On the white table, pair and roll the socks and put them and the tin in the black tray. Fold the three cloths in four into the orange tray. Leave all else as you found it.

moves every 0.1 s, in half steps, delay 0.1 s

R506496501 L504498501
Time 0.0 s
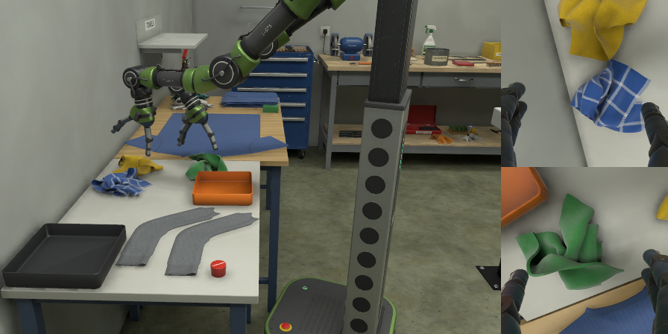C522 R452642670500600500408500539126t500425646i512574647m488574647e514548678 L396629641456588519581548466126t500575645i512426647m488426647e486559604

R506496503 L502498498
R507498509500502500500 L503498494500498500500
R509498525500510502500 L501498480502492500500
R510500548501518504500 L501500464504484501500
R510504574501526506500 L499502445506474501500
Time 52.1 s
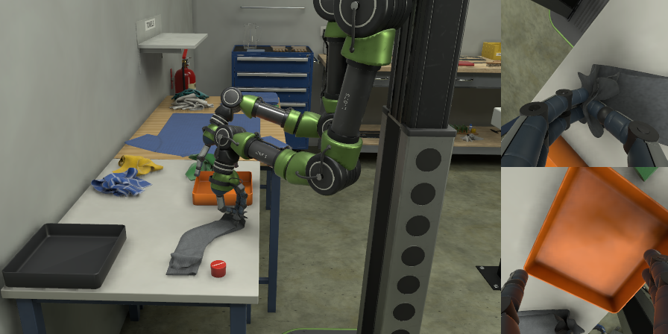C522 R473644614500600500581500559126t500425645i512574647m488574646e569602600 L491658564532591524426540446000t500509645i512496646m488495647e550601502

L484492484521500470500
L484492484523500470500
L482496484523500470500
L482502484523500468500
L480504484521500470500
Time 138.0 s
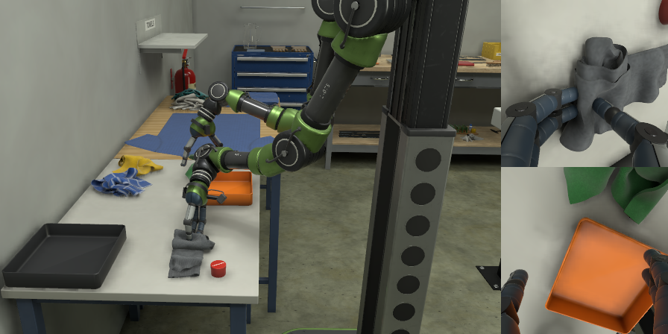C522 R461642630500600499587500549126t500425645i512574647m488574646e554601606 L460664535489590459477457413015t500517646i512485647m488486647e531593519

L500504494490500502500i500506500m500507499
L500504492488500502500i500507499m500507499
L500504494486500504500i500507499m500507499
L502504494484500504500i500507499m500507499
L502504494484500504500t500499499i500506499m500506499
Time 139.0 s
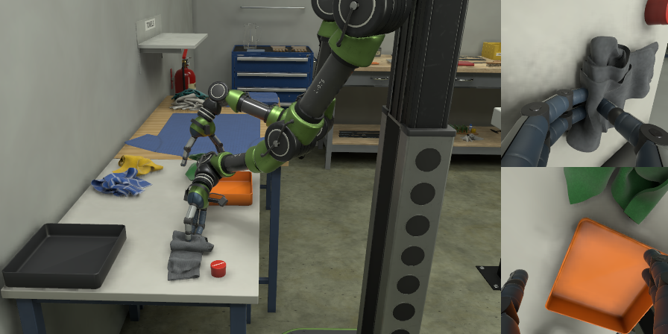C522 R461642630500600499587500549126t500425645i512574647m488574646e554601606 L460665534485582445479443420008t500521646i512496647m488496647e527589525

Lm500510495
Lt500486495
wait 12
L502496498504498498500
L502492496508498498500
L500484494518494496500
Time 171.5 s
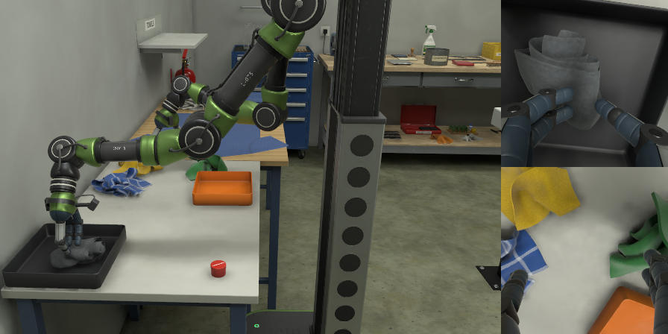C522 R426642657500600499587500549126t500425645i512574647m488574646e520601632 L386654506500600501499501400023t500521645i512480646m488480646e472584520

L520466490506500500500t500505500i500495500m500495500
L526460486508500500500i500496500m500495500
L532458481508500500500
L536462483508500500500
L544474487
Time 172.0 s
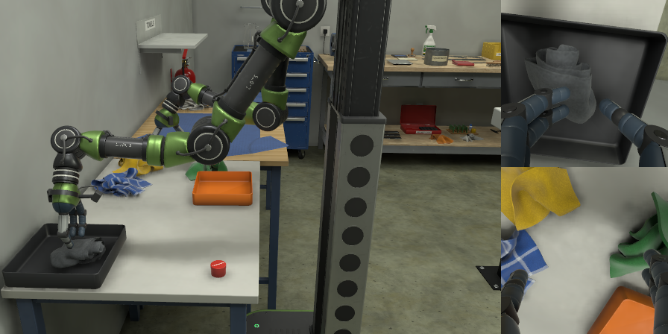C522 R426642657500600499587500549126t500425645i512574647m488574646e520601632 L390647503500600505499505400033t500526645i512476646m488475647e477588518

L552484491
L556492495498500500500
L558494497
L558496497496500498500
L558496495
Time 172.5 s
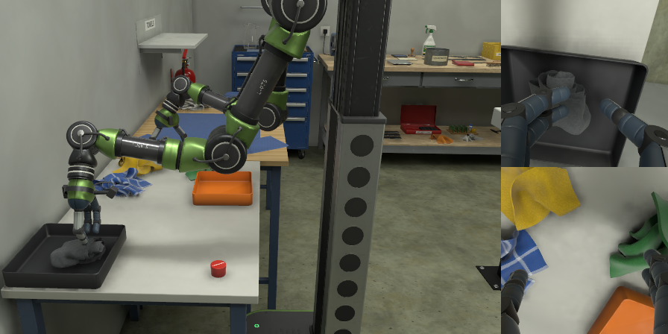C522 R426642657500600499587500549126t500425645i512574647m488574646e520601632 L402644502500600505499505400033t500526645i512475646m488475647e489594518

L558496495
L560496495498500500500
L558496495
L560496497496500500500
L558496497
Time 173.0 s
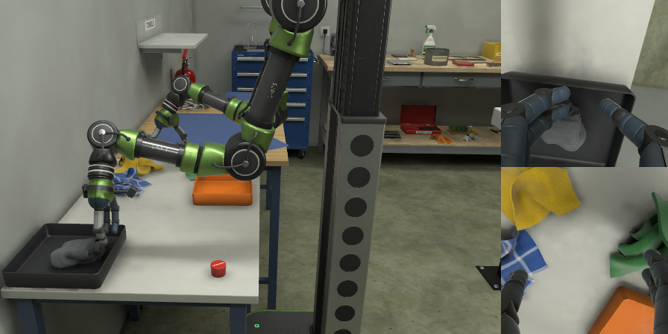C522 R426642657500600499587500549126t500425645i512574647m488574646e520601632 L414643501500600504499504400033t500526645i512475646m488475647e500598518

L560496497
L558496495498500500500
L558496495496500500500
L558496495
L556496495
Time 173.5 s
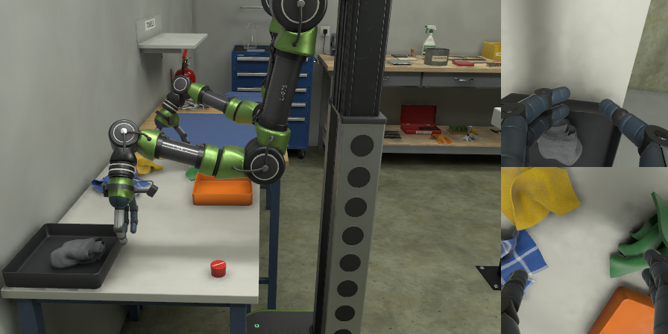C522 R426642657500600499587500549126t500425645i512574647m488574646e520601632 L426642500500600501499501400033t500526645i512475646m488475647e512601518

L550496495498500500500
L540498497
L524498500
hold
hold
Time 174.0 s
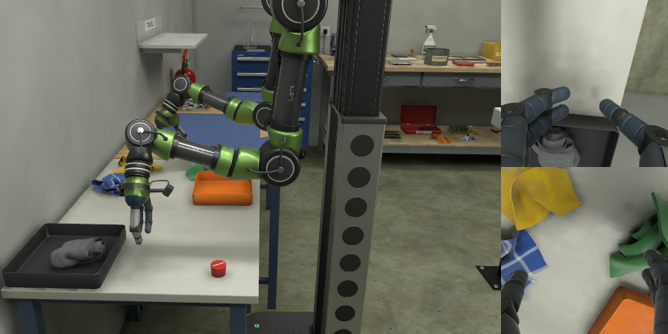C522 R426642657500600499587500549126t500425645i512574647m488574646e519601632 L434642499500600500499500400033t500526645i512475646m488475647e519602518

hold
L508500498t500505500i500495500m500496500
L518500498t500513500i500487500m500487500
L540502497t500516500i500484500m500485500
L562506497t500512500m500488500
L582508496
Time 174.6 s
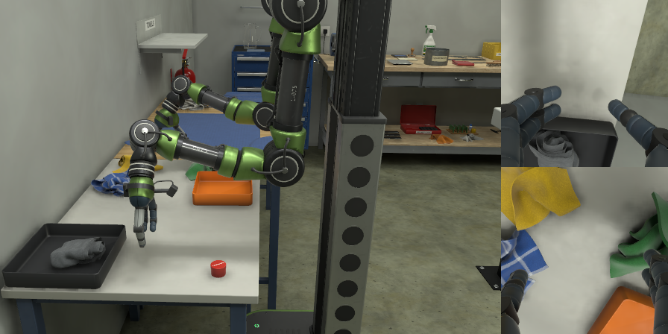C522 R426642657500600499587500549126t500425645i512574647m488574646e519601632 L439642499500600500499500400061t500540645i512462646m488462647e524602518

L592508496500502498500
L598508496
L598508494
L600510494
L598510494498500500500
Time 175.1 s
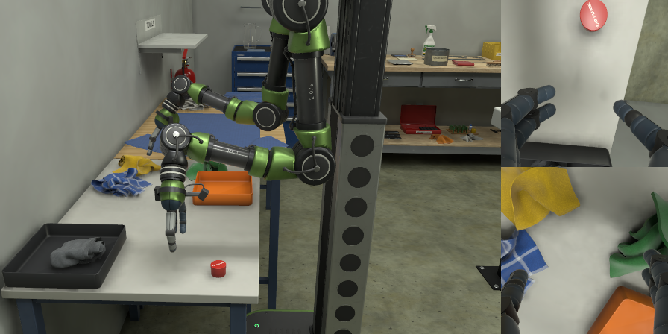C522 R426642657500600499587500549126t500425645i512574647m488574646e519601632 L457644498500600500498500400065t500542645i512459646m488460647e540601519

L598516496
L594522496
L584532496
L572536497
L552532499
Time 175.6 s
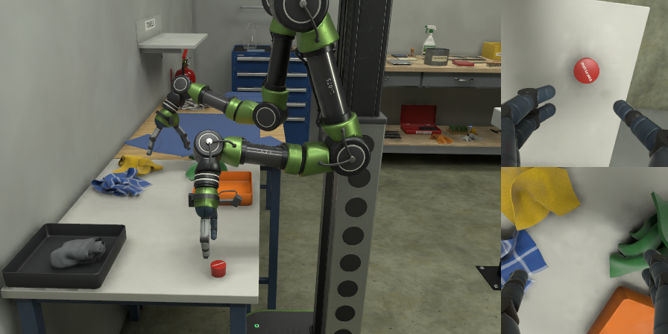C522 R426642657500600499587500549126t500425645i512574647m488574646e519601632 L476649498500600500498500400065t500542645i512459646m488460647e561595520

L532522499
L516512500
hold
hold
hold
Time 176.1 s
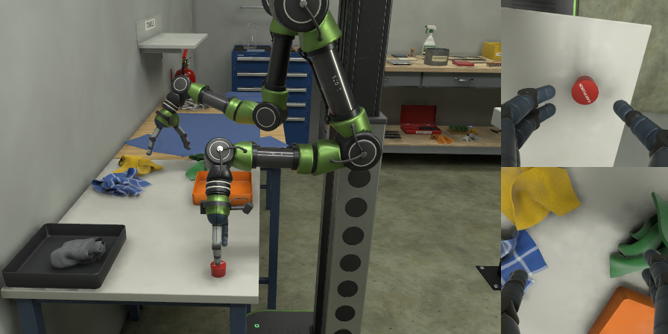C522 R426642657500600499587500549126t500425645i512574647m488574646e519601632 L482653498500600500498500400065t500542645i512459646m488460647e568592521

L502502500
L502508500
L500518500
L500528498
L500536500
L500540500
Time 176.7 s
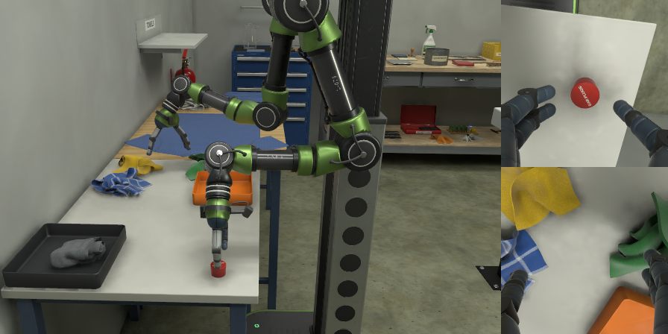C522 R426642657500600499587500549126t500425645i512574647m488574646e519601632 L481656498501600499498500400065t500542645i512459646m488460647e567592521

L500540500502500502500
L500538500
L502528500
L500518500
L502510500
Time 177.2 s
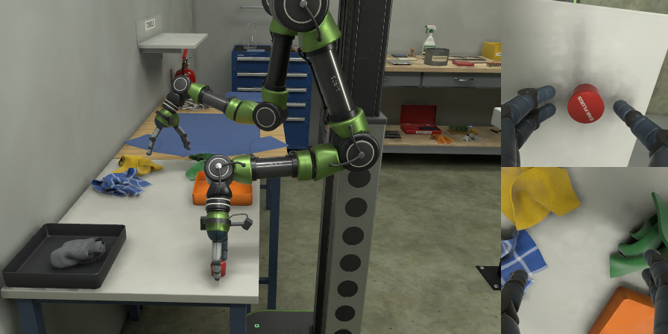C522 R426642657500600499587500549126t500425645i512574647m488574646e519601632 L481664498500600500498500400065t500542645i512459646m488460647e566593521

hold
hold
hold
Lt500496500i500504500m500504500
Lt500488500i500512500m500512500
Lt500488500m500512500
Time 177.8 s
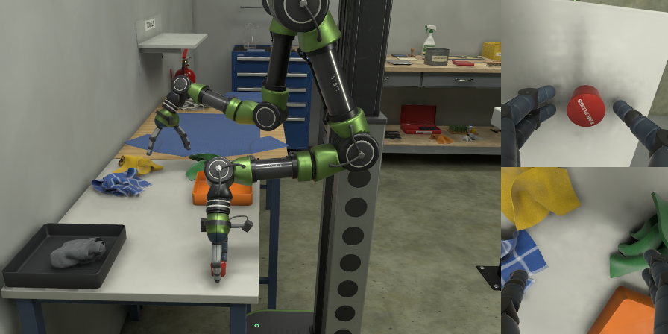C522 R426642657500600499587500549126t500425645i512574647m488574646e519601632 L481665498500600500498500400062t500540645i512461646m488461647e566593521

Lt500488500i500512500m500512500
Lt500488500i500512500m500512500
Lt500497500i500502500m500502500
Lt500493498i500505499m500506498
Lt500489496i500507498m500509497
